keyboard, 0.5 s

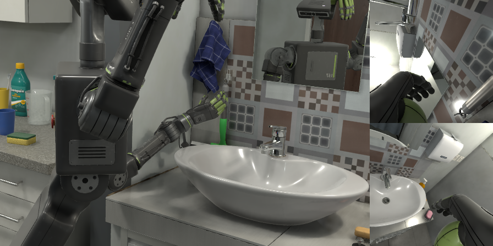R 31 34 1434, 0 100 0, 98 0 21, 96, tips 15 -12 123, 21 106 124, 4 106 125, -13 107 122, -28 104 102. L 127 342 1943, 33 -61 72, -88 7 46, 60, tips 15 -9 125, 22 -84 125, 4 -85 125, -13 -85 122, -27 -87 109. Camera 658, 1 22 98, 100 -4 0

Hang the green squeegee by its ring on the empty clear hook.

esc
